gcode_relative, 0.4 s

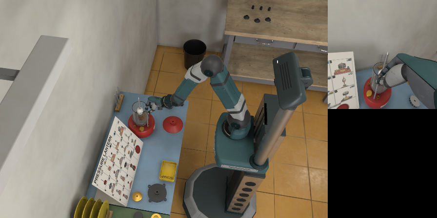R 547 -97 273, 40 30 -86, 68 -73 6, 0, tips 16 38 125, 16 55 126, 6 44 68. Base. Camera 280 920 1763, 10 -57 -81, -99 -16 0

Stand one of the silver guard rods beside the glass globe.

G91 G1 X1.2 Y-14.1 Z-3.7 A-0.1 B-0.2 C-1.7 S0.3
